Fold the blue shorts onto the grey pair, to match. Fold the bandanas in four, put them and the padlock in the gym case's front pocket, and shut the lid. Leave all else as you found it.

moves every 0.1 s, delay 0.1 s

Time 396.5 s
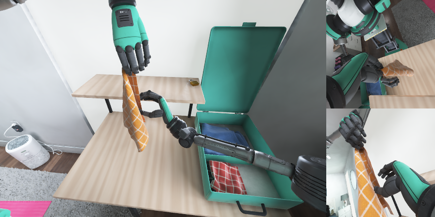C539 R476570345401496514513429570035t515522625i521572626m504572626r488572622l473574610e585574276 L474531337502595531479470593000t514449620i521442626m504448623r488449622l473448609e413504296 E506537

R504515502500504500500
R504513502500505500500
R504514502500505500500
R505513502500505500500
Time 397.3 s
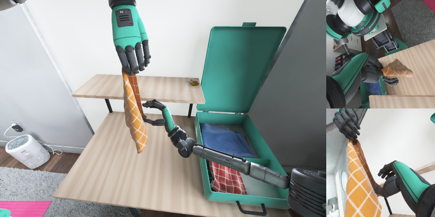C539 R480582348404496526521429568035t515522625i521572626m504572626r488572622l473574610e583581271 L474531337502595531479470593000t514449620i521442626m504448623r488449622l473448609e414504296 E506537

R501502500
hold
hold
hold
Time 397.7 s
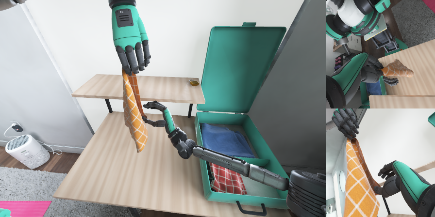C539 R480583348404497528522429567035t515522625i521572626m504572626r488572622l473574610e583582271 L474531337502595531479470593000t514449620i521442626m504448623r488449622l473448609e414504296 E506537

R500501499t500502500i500498500m500498500r500499500l500498500
R499502499t500504500i500496500m500497500r500497500
R498503499t500505499i500497499m500499499r500496500l500496500
R498502499t500511498i500494499m500497499r500493500l500493500
R499502498t500501500i500499500m500499500r500496500l500497500
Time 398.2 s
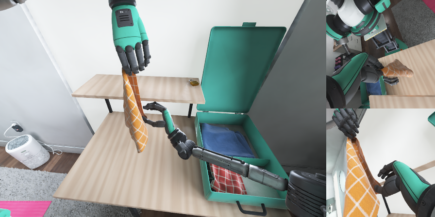C539 R480584348404497528522429567027t515527624i521568625m504569625r488568622l473571610e582582271 L474531337502595531479470593000t514449620i521442626m504448623r488449622l473448609e414504296 E506537

R499502498t500506499i500496500m500498500r500496500l500496500
R498502499t500498501i500499501
R498502499t500502500i500495500m500496500r500497500l500496500
R498502499t500501501
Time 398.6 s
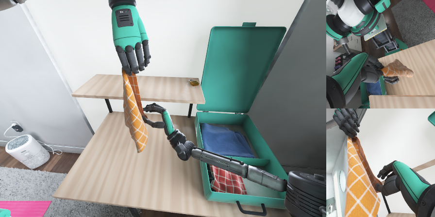C539 R479585347404497528522429567021t515531624i521565626m504567625r488563622l472566610e582582271 L474531337502595531479470593000t514449620i521442626m504448623r488449622l473448609e414504296 E506537

R499502498t500503500i500494499m500496500r500496500l500496500
R499502498t500504500m500496500
R499503499t500504500i500496500m500496500r500496500l500496500
R498503499t500504500m500496500
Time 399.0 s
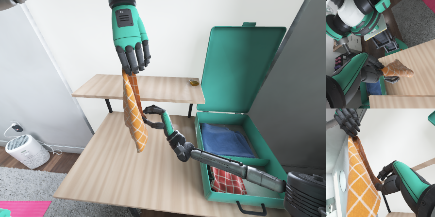C539 R479586347404497528522429567012t515534624i521559625m504562625r488559622l472561610e581583270 L474531337502595531479470593000t514449620i521442626m504448623r488449622l473448609e414504296 E506537

R498502499m500496500
R499501499t500503499i500498500m500499500r500496500l500496500
Rt500509497i499495498m500498499r500496500l500496500
Rt501515495i499492497m500497499r500496500
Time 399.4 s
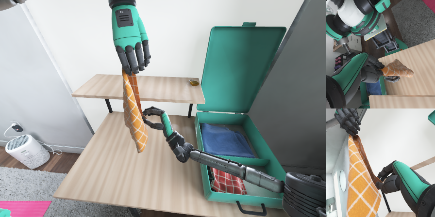C539 R478587347404497528522429567004t516538624i521556625m504559625r487556622l472557610e581583270 L474531337502595531479470593000t514449620i521442626m504448623r488449622l473448609e414504296 E506537

Rt502521491i499489496m500495498
Rt503524488i499486494m500494497
Rl500499500
hold
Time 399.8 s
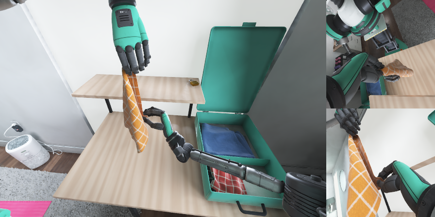C539 R478587347404497528522429567000t515543622i520556625m504557624r488553622l472555610e581583270 L474531337502595531479470593000t514449620i521442626m504448623r488449622l473448609e414504296 E506537

Rm500494498r500499500
hold
Rt504522489i501483493
Rl500499500
hold
Ri497485494
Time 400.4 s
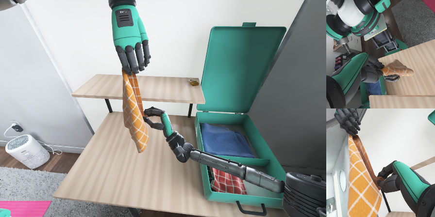C539 R478587347404497528522429567000t514546621i523555625m504556624r488552622l472554610e581583270 L474531337502595531479470593000t514449620i521442626m504448623r488449622l473448609e414504296 E506537

hold
Rt505519491r500499500
hold
Ri499485494m501494498l500499500
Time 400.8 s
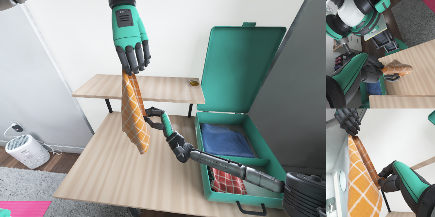C539 R478587347404497528522429567000t513547621i521554625m504556624r488552622l472554610e581583270 L474531337502595531479470593000t514449620i521442626m504448623r488449622l473448609e414504296 E506537

Rm501493497
Rt506519490i499484493
Rr500499500
Rt505520490
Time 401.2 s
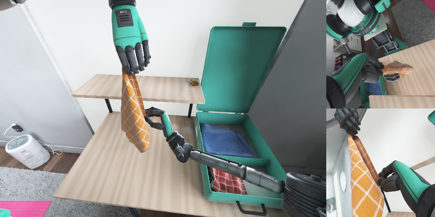C539 R478587347404497528522429567000t513547621i521554625m504556625r488551622l472553610e581583270 L474531337502595531479470593000t514449620i521442626m504448623r488449622l473448609e414504296 E506537

hold
hold
hold
hold
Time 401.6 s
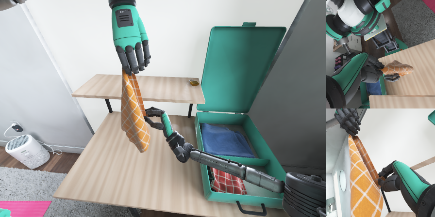C539 R478587347404497528522429567000t513548621i522554625m504556625r488550622l472553610e581583270 L474531337502595531479470593000t514449620i521442626m504448623r488449622l473448609e414504296 E506537

hold
hold
L500500500500500499500
R501500500e502497502 L500500500500499499500
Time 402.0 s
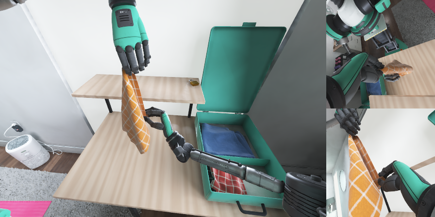C539 R478587347404497528522429567000t513548621i522554625m504556625r488550622l472553610e581583270 L474531337502595531479470593000t514449620i521442626m504448623r488449622l473448609e414504296 E506537

R502500499499500499500 L499501499500496499500e496498497
R504499499499500498500 L498502499500493498500
R506499499499499498500 L498503499499490497500
R507499499499499497500 L497505499499488496500
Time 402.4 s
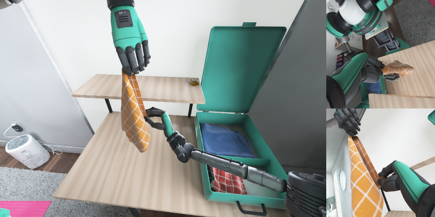C539 R479587346404498528521430568000t513548621i522554625m504556625r488550622l472553610e582582270 L473532337502595531474471592000t514449620i521442626m504448623r488449622l473448609e412504295 E506537

R508499499498499496500 L497505499499487495500
R508499499498499496500 L496506499499486495500
R509500498498498496500 L496506500499485495500
R509500498498498496500 L497505500499485495500
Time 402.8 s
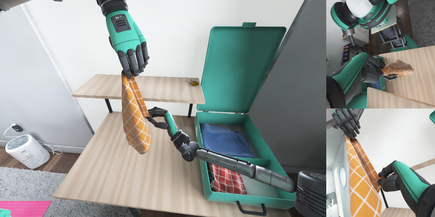C539 R482587346404503527517431570000t513548621i522554625m504556625r488550622l472553610e587580270 L472534337503595530456475586000t514449620i521442626m504449623r488449622l473448609e406507293 E506537

R509499499498499496500 L497505499499486495500e486503492
R508499499498499497500 L497505499499486495500e485503490
R508499498498499497500 L496505499499485495500e485504490
R509501499498499496500 L496506499499485495500
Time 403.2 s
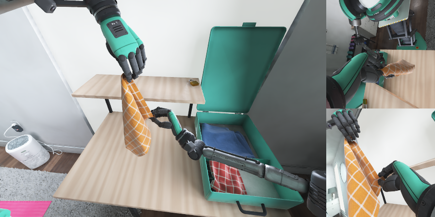C539 R486587345403509524512432572000t513548621i522554625m504556625r488550622l472553610e591577268 L471536337503596529437480575000t514449620i521442626m504449623r488449622l473448609e400509290 E506537

R508499499498498496500 L496506499499486495500
R509499499497498496500 L497507499499486496500
R509499498497499495500 L497508499498485496500
R509500497496499494500 L496509499498485496500
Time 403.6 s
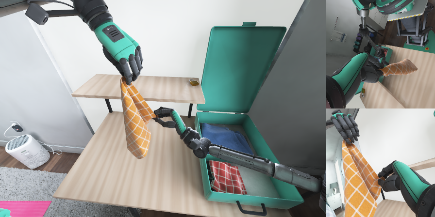C539 R489587345404515522506434575000t513548621i522554625m504556625r488550622l472553610e596574267 L469539337503596528421485560000t514449620i521442626m504449623r488449622l473448609e394511286 E506537

R509499497495499494500 L496510499498485496500
R509499497495499494500 L496510499499486496500
R509500497495500493500 L496511499499486496500
R509500496494500493500 L496511499498485497500e489503488
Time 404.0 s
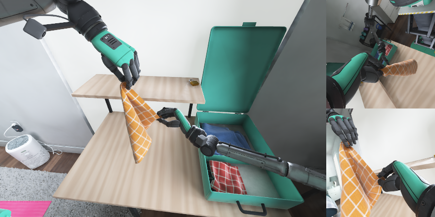C539 R493587343405525520500439579000t513548621i522554625m504556625r488550622l472553610e600571265 L468543336503597526410491542000t514449620i521442626m504449623r488449622l473448609e389515282 E506537

R509500496494500493500 L496511498497485497500
R510499496494499493500 L497511498498485497500
R509500496494499493500 L497512498498485496500
R508499496494499494500 L496512499498485496500
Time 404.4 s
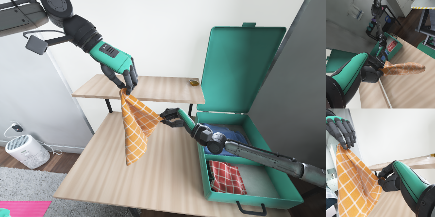C539 R497588342408536517494446584000t513548621i522554625m504556625r488550622l472553610e605568262 L466548336502597523402497522000t514449620i521442626m504449623r488449622l473448609e384517277 E506537

R507499496495500494500e503511486 L496512499498486497500
R508499497495500494500e499524479 L496511499498487497500
R507500498497500495500e497520483 L498506499499491498500
R504500500499500498500e498508493
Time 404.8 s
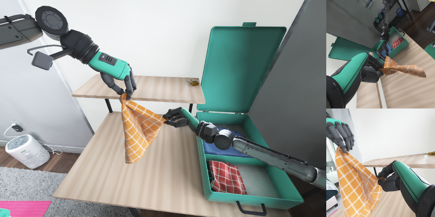C539 R500588340412545513489454588000t513548621i522554625m504556625r488550622l472553610e607571256 L465553335502598520400502501000t514449620i521442626m504449623r488449622l473448609e380521273 E506537

Re500501499
R500500500
hold
hold
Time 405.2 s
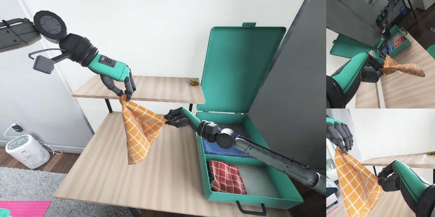C539 R501588340412547512488455589000t513548621i522554625m504556625r488550622l472553610e606574254 L464554335502598520400502498000t514449620i521442626m504449623r488449622l473448609e380521272 E506537

hold
hold
L500500500
R501500500499500499500 L499502500500498500500
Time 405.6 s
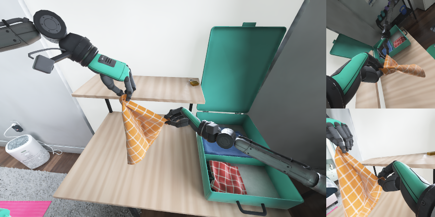C539 R501588340412547512488455588000t513548621i522554625m504556625r488550622l472553610e606574254 L464554335502598520400502498000t514449620i521442626m504449623r488449622l473448609e380521272 E506537

R504500498497499496500e503497499 L498506500499493499500
R507500497495499494500e505494498 L496510499498487498500
R509499496494500492500e505495496 L496511498498485497500
R508499495494501492500 L496511498498485497500
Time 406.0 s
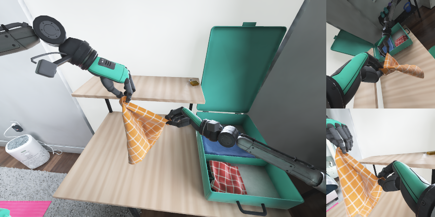C539 R503588339415551510485459590000t513548621i522554625m504556625r488550622l472553610e607573254 L463556335501598519401503488000t514449620i521442626m504449623r488449622l473448609e378522270 E506537

R506499494494502491500 L496513497497485498500
R505500493493502490500 L496514497497485498500
R504499492493503488500 L496515497497485499500
R504499491494504487500 L496516497496486499500
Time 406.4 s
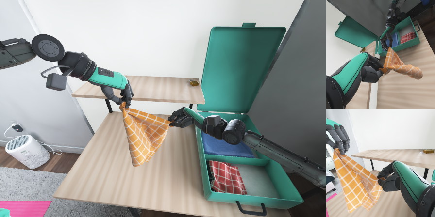C539 R506589336422562506483470594000t514548621i522555625m504556625r488550622l472553610e608573252 L462562334501599515406506467000t514449620i521442626m504449623r488449622l473448609e376525266 E506537

R503499491494504487500 L496516496496486499500
R503499491493504487500 L496516496496485500500
R503499491493504487500 L496516496496485500500
R503499490493505487500 L496516496496485499500
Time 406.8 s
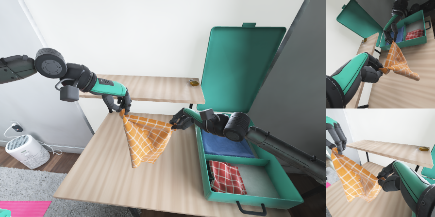C539 R508589333435576504485482597000t514549621i522555625m504556625r488550622l472553610e608572253 L460569333499600510415504447000t514449620i521442626m504449623r488449622l473448609e375527264 E506537

R502500490493505487500 L496516496496486499500
R502500491493504487500 L496516496495486500500
R502499491493504487500 L496515496495485500500
R503499490493504486500 L496515496495485500500
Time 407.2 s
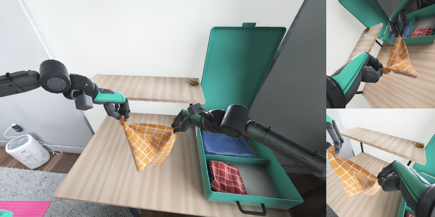C539 R510590329450587500489494599000t514549621i522555625m504556624r488550622l472553610e606570258 L458576331499600503428501431000t514449620i521442626m504449623r488449622l473448609e374529263 E506537

R502500489493502487500 L496515494495486500500
R501501488493501487500l500499500 L497514492494487501500
R500501486492500487500 L497513490493487502500i499518493
R499501485492499488500 L497512488492488503500e503494504
